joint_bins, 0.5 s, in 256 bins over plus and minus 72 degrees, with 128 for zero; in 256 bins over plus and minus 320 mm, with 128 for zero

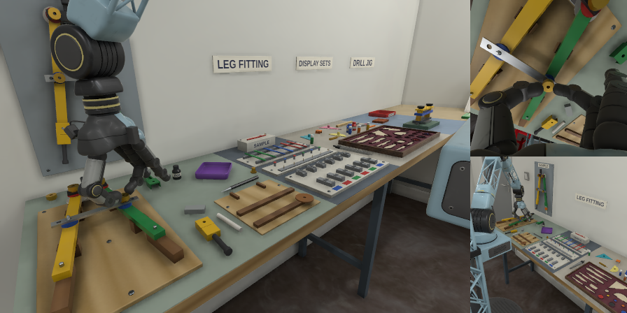R joints -41 44 -7 96 5 41 93, 641 405 61, 2 -3 -100, 48 -88 3, 16, tips 0 -21 157, 30 110 169, 0 18 160, -30 108 170. Torso joints 489. Camera 140 532 297, 71 -63 -33, -67 -74 -4

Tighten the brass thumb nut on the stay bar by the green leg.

113 132 106 126 154 135 207 2 128 128 129 128 129 127 128 129 129 128 128 128 128
